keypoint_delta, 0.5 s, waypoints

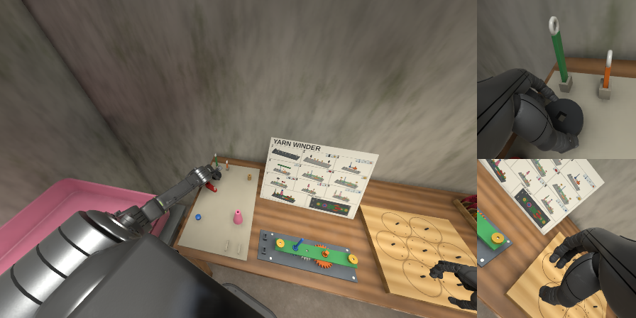R 494 486 45, 0 100 1, 7 -1 100, 33, tips 12 16 104, 20 62 105, 5 62 105, -9 34 55, -18 33 50. L -123 678 541, 41 89 23, 49 0 -87, 34, tips 13 -6 105, 13 -69 105, 5 -37 54, -8 -34 49, -18 -34 44. Base. Camera 699, 0 72 70, 100 0 0

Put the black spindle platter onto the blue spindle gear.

R499500500501500495502500504t500500500i500500500m500500500r500500499l501500499 L554463448494500485526499467t501477497i502522496m500499498r499498498l500498498 B500500500
